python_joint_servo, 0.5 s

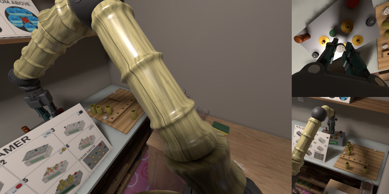R joints 138 -5 33 85 -22 -59 54, 771 107 159, -1 0 -100, -23 -97 0, 24. Torso joints 535. Base. Camera 121 -53 572, 66 -50 -56, -60 -80 0
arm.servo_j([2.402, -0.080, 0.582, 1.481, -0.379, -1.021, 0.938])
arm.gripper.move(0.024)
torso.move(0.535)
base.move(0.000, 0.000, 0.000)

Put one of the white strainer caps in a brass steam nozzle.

arm.servo_j([2.362, -0.170, 0.601, 1.405, -0.348, -1.019, 0.998])
arm.gripper.move(0.001)
torso.move(0.536)
